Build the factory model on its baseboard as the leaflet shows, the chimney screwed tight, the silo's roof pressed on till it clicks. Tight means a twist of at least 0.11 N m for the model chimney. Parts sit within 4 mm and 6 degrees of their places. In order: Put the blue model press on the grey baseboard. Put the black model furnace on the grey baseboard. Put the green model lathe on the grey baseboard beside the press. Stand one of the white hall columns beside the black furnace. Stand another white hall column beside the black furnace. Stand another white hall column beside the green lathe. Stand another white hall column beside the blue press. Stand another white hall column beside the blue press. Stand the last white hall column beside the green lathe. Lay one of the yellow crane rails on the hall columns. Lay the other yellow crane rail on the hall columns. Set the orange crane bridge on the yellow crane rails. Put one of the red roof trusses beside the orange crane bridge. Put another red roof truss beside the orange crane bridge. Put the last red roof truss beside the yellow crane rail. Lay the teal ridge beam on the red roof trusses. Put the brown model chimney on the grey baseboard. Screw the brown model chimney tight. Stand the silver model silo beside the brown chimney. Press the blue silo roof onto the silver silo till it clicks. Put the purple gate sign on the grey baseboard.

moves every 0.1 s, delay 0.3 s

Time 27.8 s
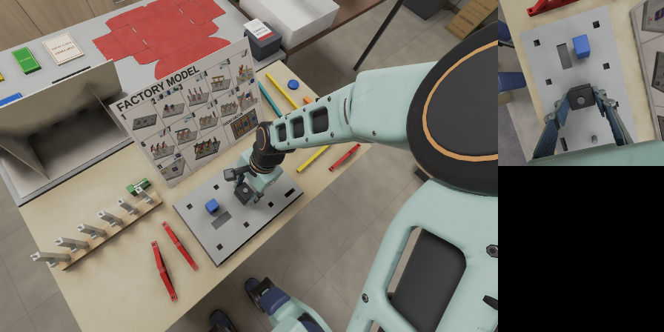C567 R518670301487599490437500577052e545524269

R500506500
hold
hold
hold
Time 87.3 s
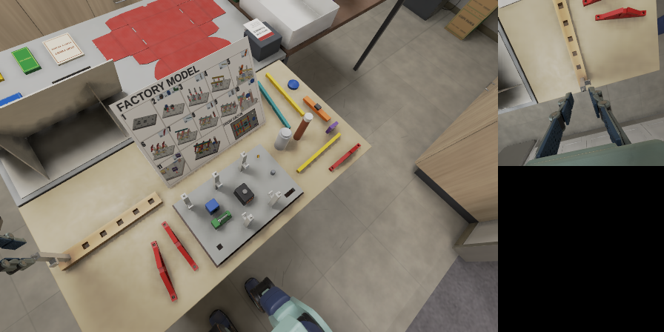C567 R398641258500600501562500421038e458523215

hold
hold
R504507500499499500500
R507515499499497500500
R505524500
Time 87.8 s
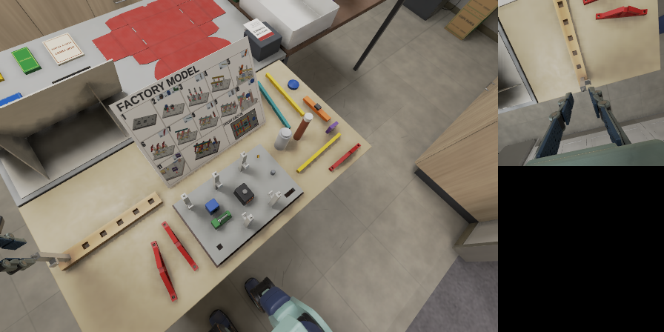C567 R398641258500600500562501421038e458523215

R502528500
R500527499
R500522500
R500512500
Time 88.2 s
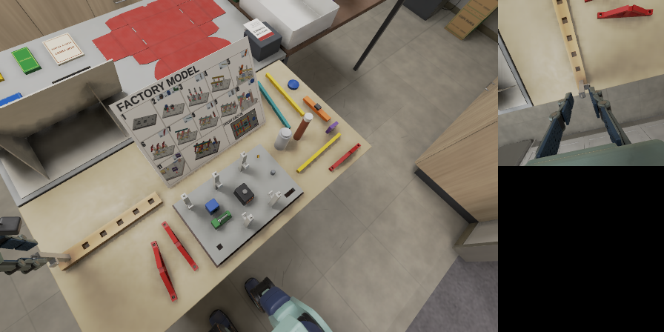C567 R400649258500600499564500423038e457525217

hold
hold
R500500500500500500462
hold
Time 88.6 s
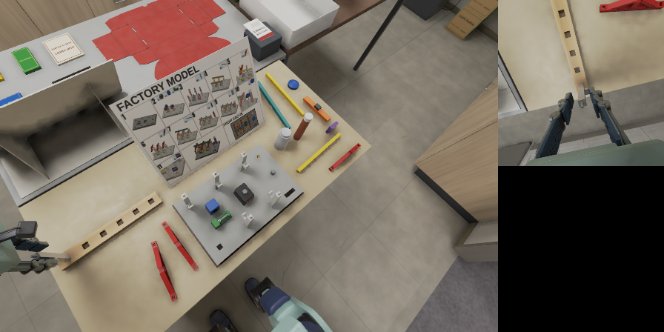C567 R400656257500600500564500423038e453529218

hold
hold
hold
hold
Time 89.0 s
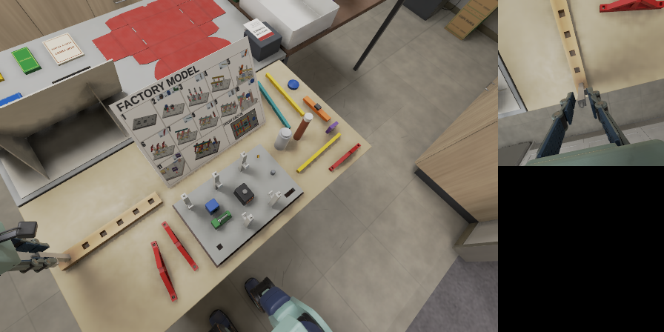C567 R400657257500600500564500423024e453529218

R500499500
R500493500
R500486500
R500476500
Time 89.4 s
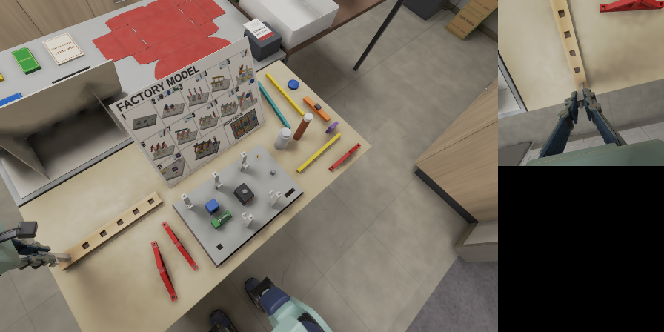C567 R400656257500600500564500423013e453529218

R500468501
R500465500
R500466500
R500473500
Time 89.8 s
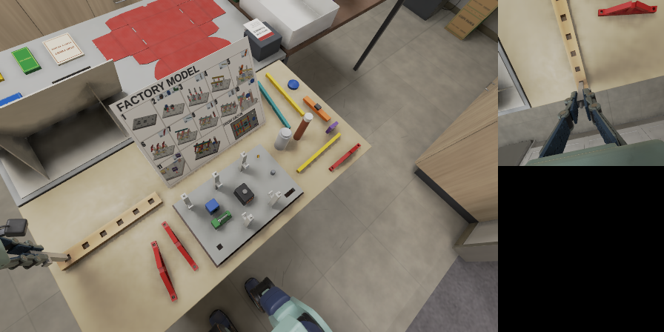C567 R400649258500600500564500423013e456526217

R500482500
R500492500
hold
hold
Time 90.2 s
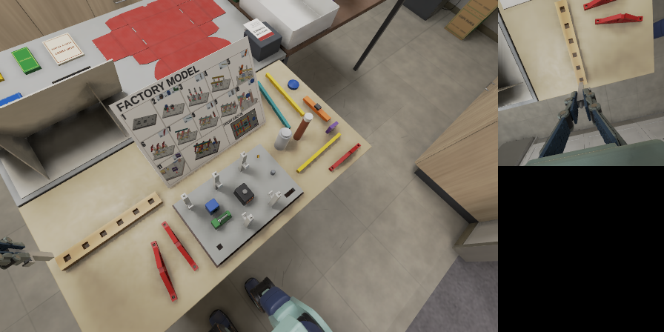C567 R400636258500600500564500423013e461519215

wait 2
B500498500
B499494500
B499491500
B499488500
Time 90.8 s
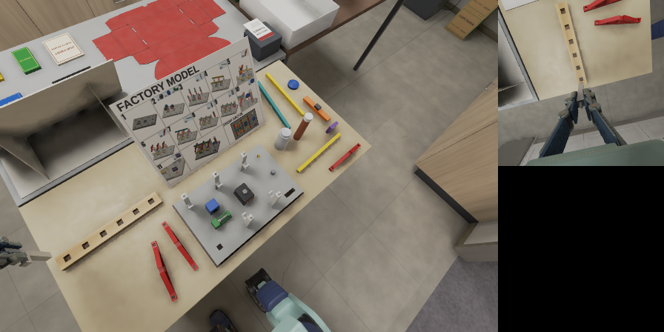C567 R400634258500600500564500423013e461519215

B499485500
B498483500
B498480500
B498477500
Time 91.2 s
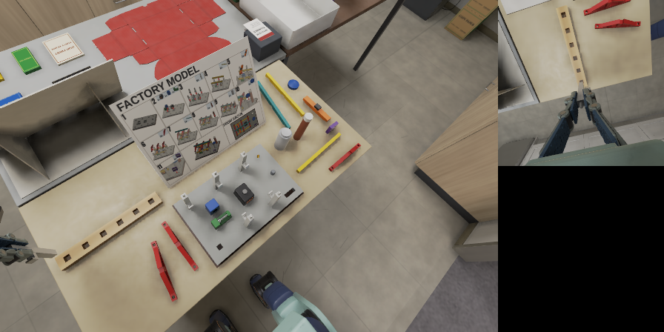C567 R403634260500600500564500423013e464519217

B498475499
B497473499
B497471500
B497469500
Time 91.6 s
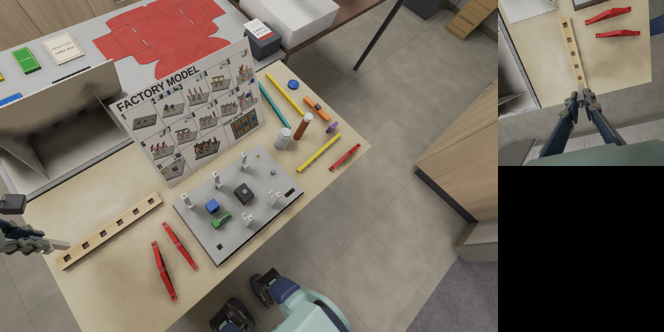C567 R410635264500600500564500423013e471519221

B497467500
B496466499
B496464499
B496463500
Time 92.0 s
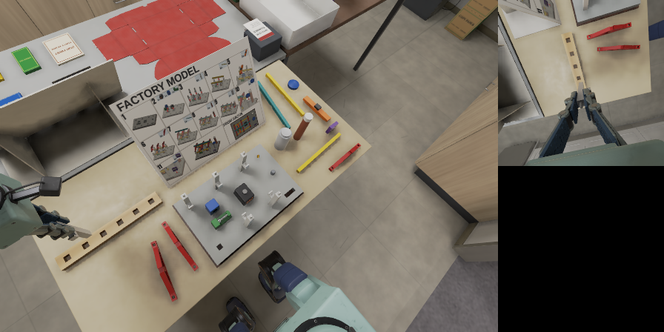C567 R421635272500600500564500423013e482519229

B497462500
B496461500
B496461499
B496460499
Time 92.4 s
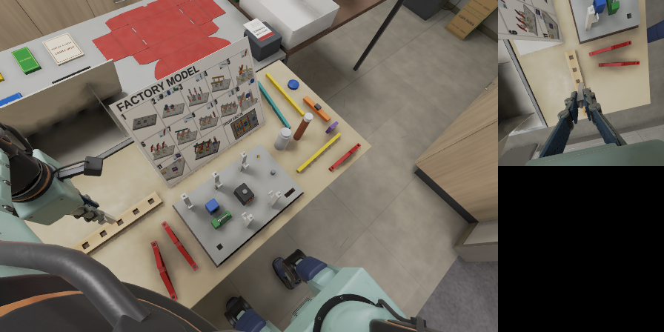C567 R434634280500600499563500423013e495519237

B496461500
B496460500
B496461500
B496461499
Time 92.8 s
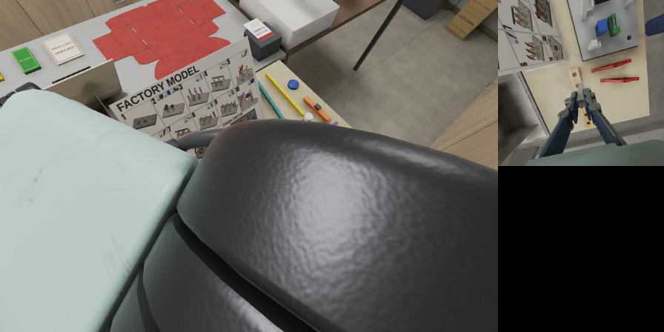C567 R449634290500600500563500423013e509519247

B497463499
B497464500
B497465500
B496466500
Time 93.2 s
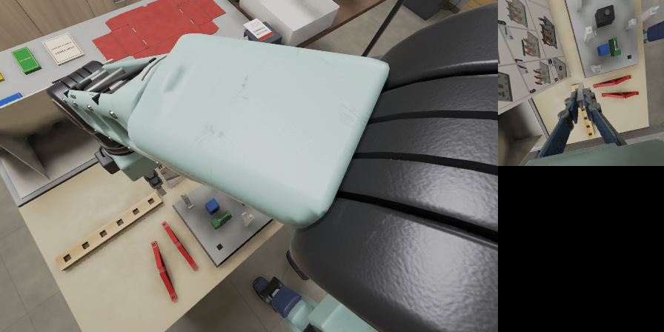C567 R463634300500600499563500423013e524519256

B496468499
B497470499
B498473500
B498475500
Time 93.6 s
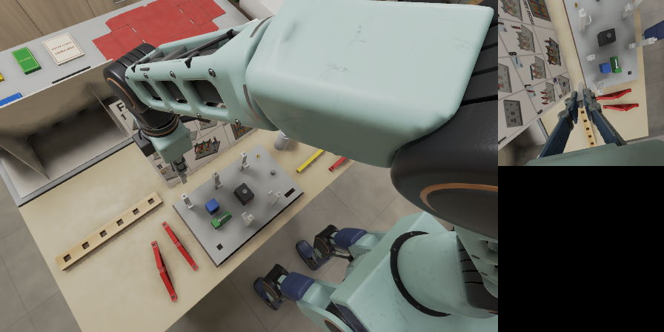C567 R476634308500600499563500423013e537519265

B498477500
B498479500
B498482500
B498485500
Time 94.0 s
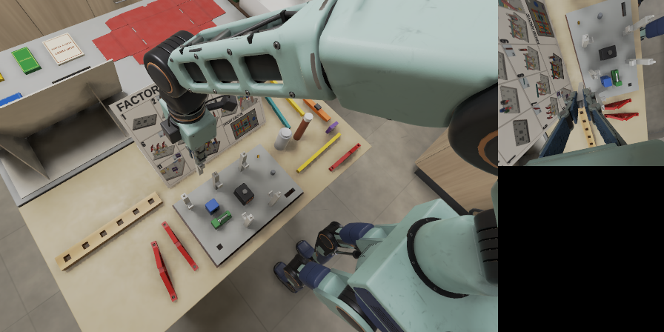C567 R486635315500600499563500422013e547519272

B499487500
B499490500
B499493500
hold
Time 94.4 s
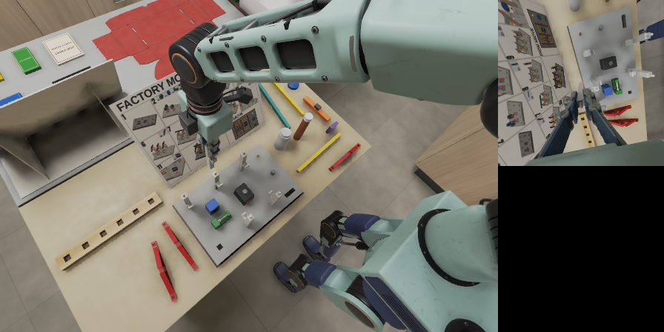C567 R493634320500600499563500422013e554519276

hold
hold
R500489500
R500476498500497500500
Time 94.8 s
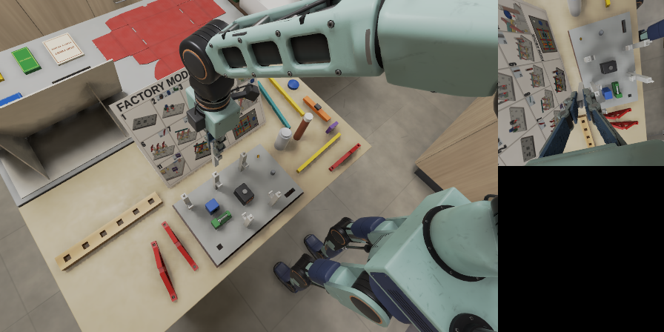C567 R496634321500600499563500422013e556519278

R501460492500488500500
R501453486500479500500
R502462480500470500500
R502477476500463499500
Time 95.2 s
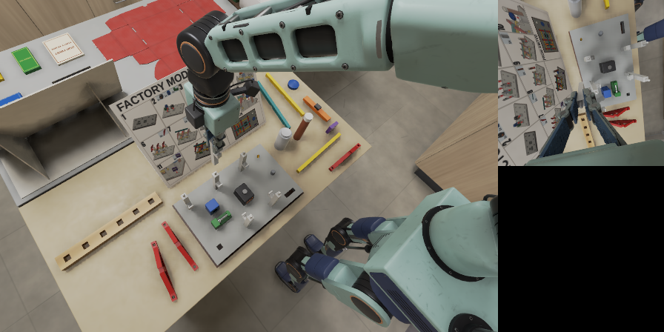C567 R496630321500600500564500424013e558517277

R502491475500460499500
R501497474500459499500
R502500474500459500500
R502500474500460500500
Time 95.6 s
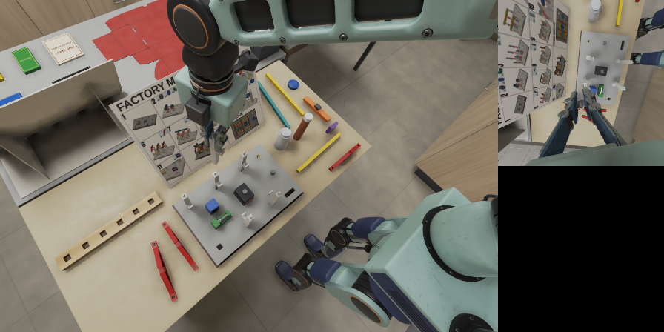C567 R497614313500600500590500457013e567508274

R502500474499460500500
R502499474499460499500
R502500475499459499500
R501500475499460500500
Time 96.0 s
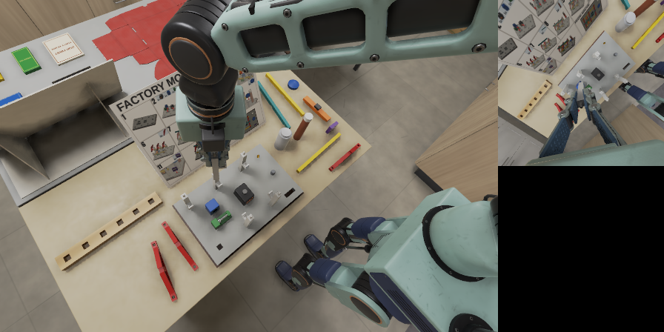C567 R497613302500600501598500518013e571505273

R502500474499460500500
R502500474500460500500
R502500475500460500500
R502500474499460499500
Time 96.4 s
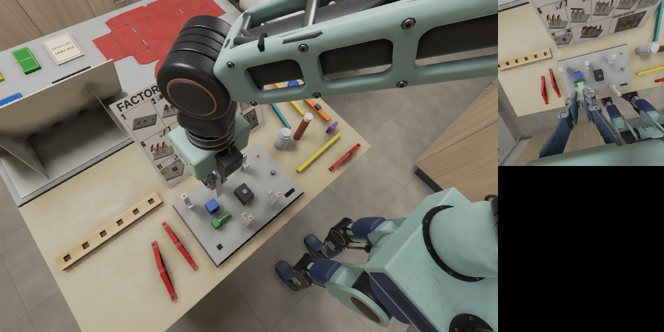C567 R498613290501600500570499571013e573503273

R502502474499460499500
R502506474499460500500
R502515475499459500500
R502526476500461500500
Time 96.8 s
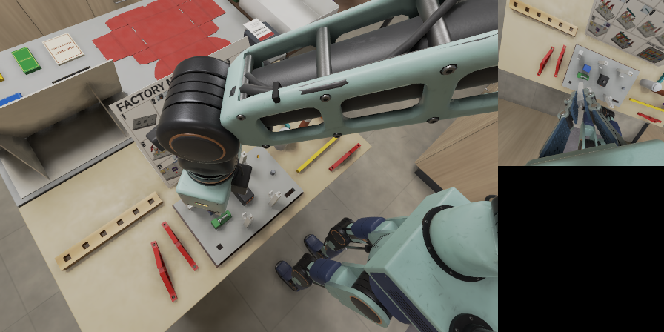C567 R499613279502600500516499599013e575502272

R501539480500469500500
R501549485499477500500
R500552492499487500500
R501550497500495500500
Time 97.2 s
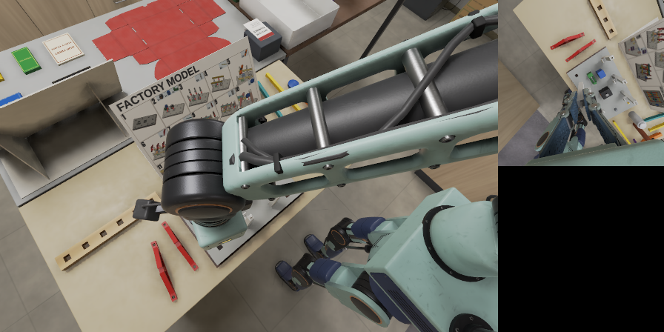C567 R500620268502600501457500590013e573504272

R501540499500499501500
R500528499
R500514501
R500504501500500500500
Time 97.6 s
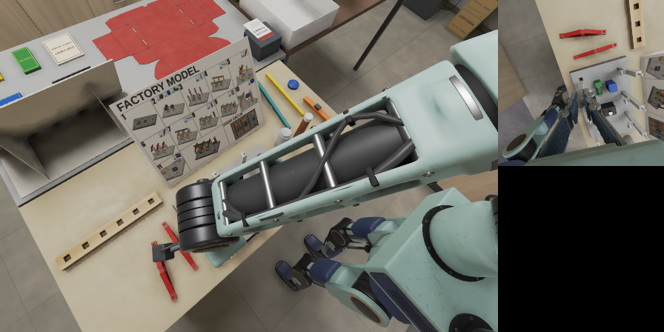C567 R500642264503600501438501578013e562512273

hold
hold
hold
R500502499500499500500
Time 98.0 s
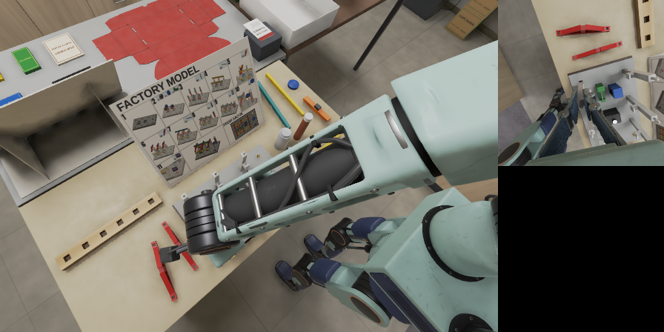C567 R500649264502600501437501578013e558516274

R499505499
R499505499
R500504500
R500504500
R500506500
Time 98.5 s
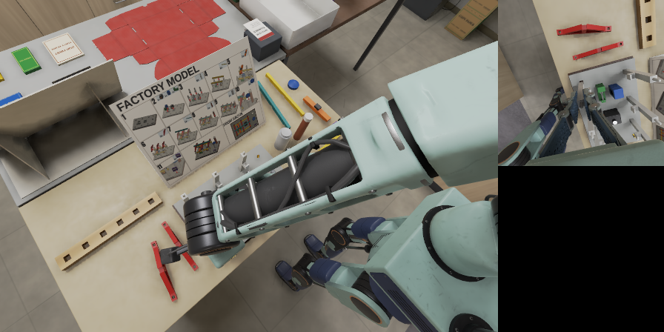C567 R500650264502600501437501577013e558516274

R500509500
R501512500
R501510500
R500506500
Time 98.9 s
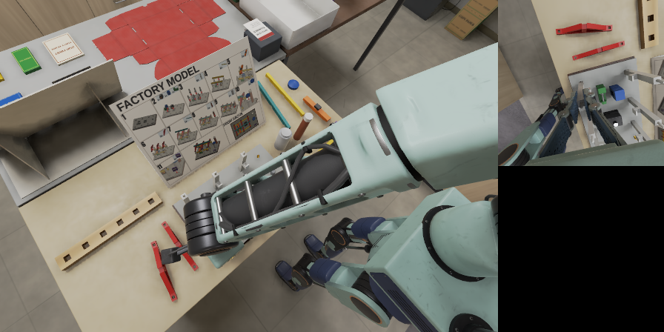C567 R500652264502600500437501577013e557518274

hold
hold
R501502500
hold
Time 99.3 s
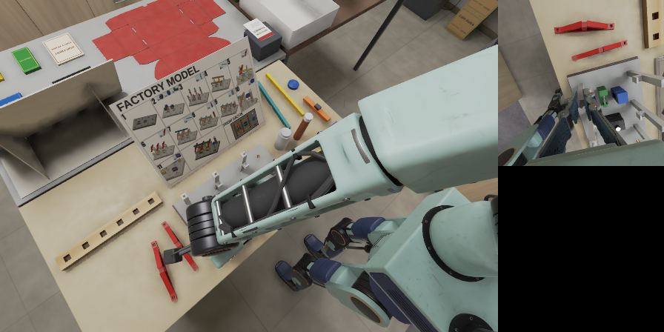C567 R500656263502600500437501577013e555520274

hold
R500502500500500500514
R500502500500500500511
hold
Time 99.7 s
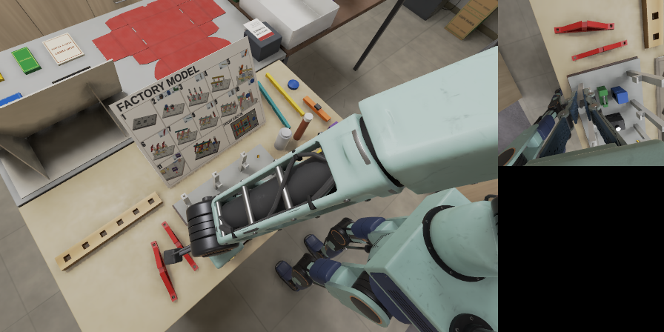C567 R500656263502600500437501577013e555520273

hold
R500494500
R500485500
R502471502500500500512
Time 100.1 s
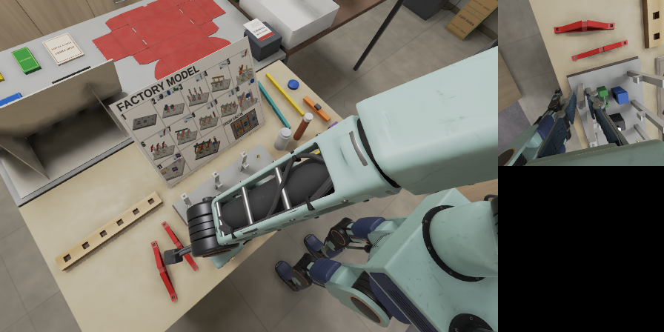C567 R500657263502600500437501577024e555520273

R505456505
R515459514
R531477529500499500500
R542493539
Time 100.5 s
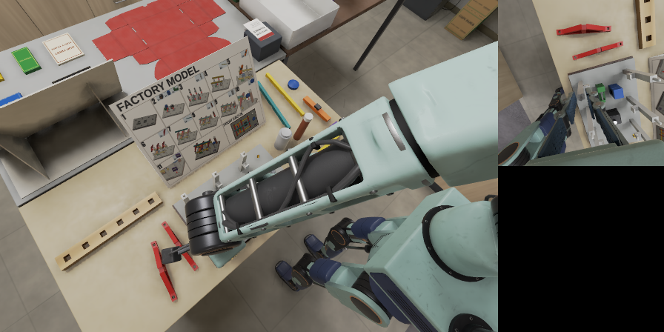C567 R501648264501600501437500577027e558516274

R545499543
R545500542
R545500542
R544500542500499499500e526489508
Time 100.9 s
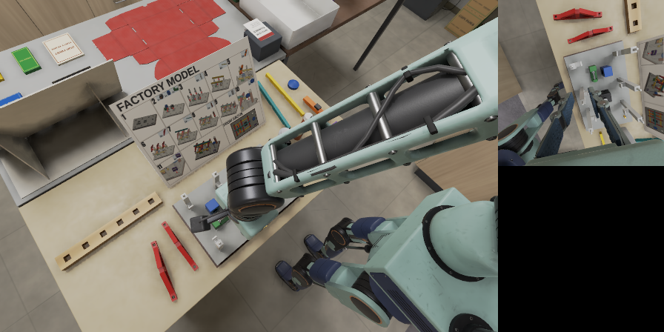C567 R515638277501600501436500577036e572505278

R544500542e525490508
R545500541
R545500542501500500500
R545500542501499500500
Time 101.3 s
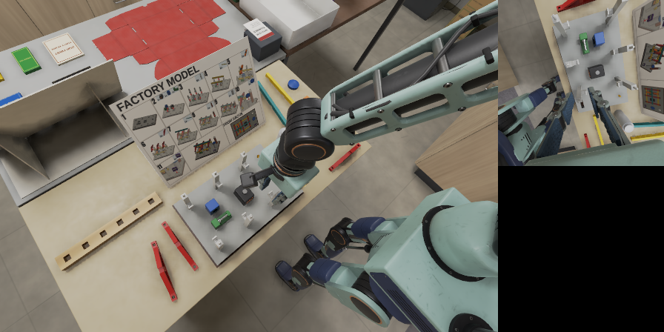C567 R534639295501600500435501576036e584500284

R545499541
R545499542
R545500543
R545500542500499500500
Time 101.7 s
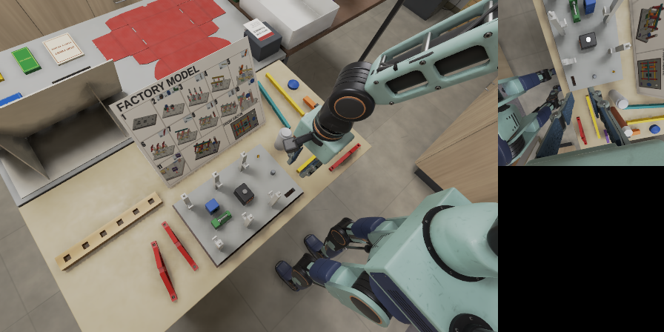C567 R554638314500600500435500576036e596497288

R545500541
R545504541
R543510540
R537520535
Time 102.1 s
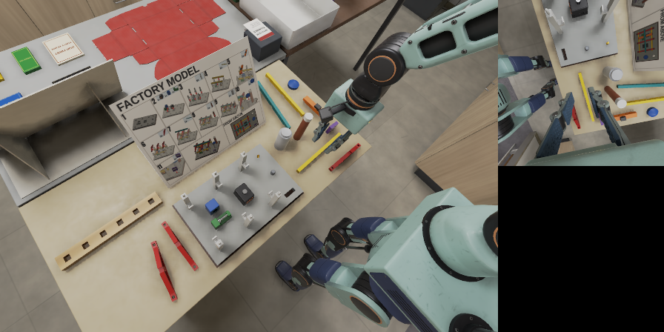C567 R573638332500600500434500575036e605496294

R531531530
R524541523
R514546514
R507543506
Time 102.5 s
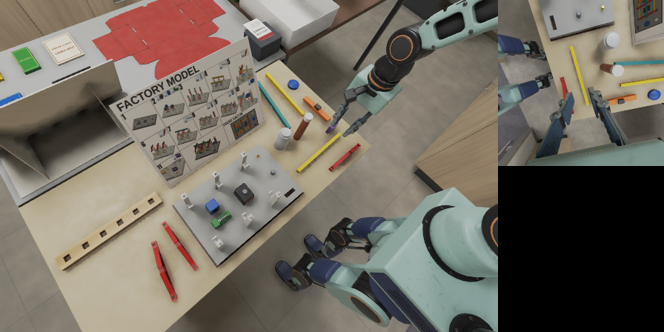C567 R591645348500600499434500575036e612500304

R502532502
R500519500
R499508499
R499502499
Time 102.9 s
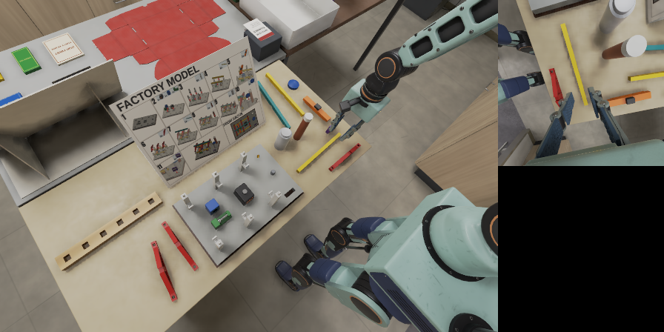C567 R596663354500600499434501575036e612512321

hold
hold
hold
R499508499
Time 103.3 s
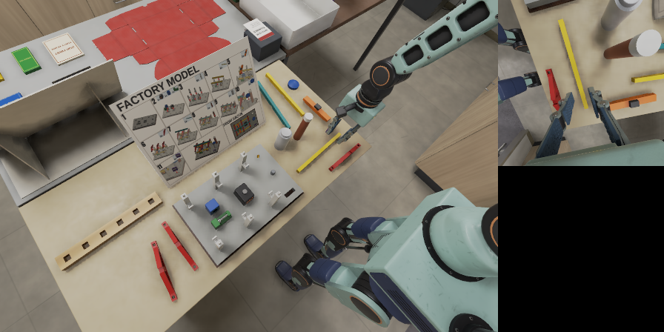C567 R596666353500600500434500575036e610515324

R499516499500499500500
R499522498
R498524498
R499523498
R500520499
